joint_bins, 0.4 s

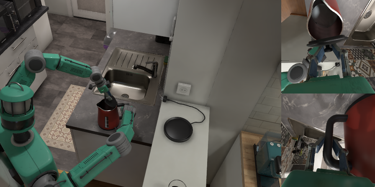R joints 101 4 54 61 -44 -23 -23, 707 49 130, 39 59 -71, -83 56 0, 24. L joints 141 0 22 86 -10 -37 -12, 617 107 265, 30 -21 -93, 55 83 -1, 23. Torso joints 413. Base. Camera -28 -841 1480, 49 50 -72, 75 -65 5

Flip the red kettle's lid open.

129 128 127 130 128 129 129 2 105 111 128 68 131 74 130 0 128 128 128 128
